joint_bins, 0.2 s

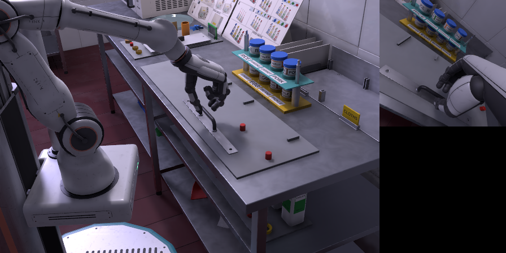R joints -26 -27 140 -14 35 0, 416 185 78, -1 0 -100, 93 36 -1, 25, tips 21 43 176, 34 90 178, 9 89 178, -14 57 94, -31 56 85. Torso joints 324. Camera 378 -976 722, -1 85 -53, 100 -2 -5

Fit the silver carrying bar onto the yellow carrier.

128 131 134 129 118 132 39 128 130 128 128 128 128 128 128 128 128 128 128 128 128 128 128
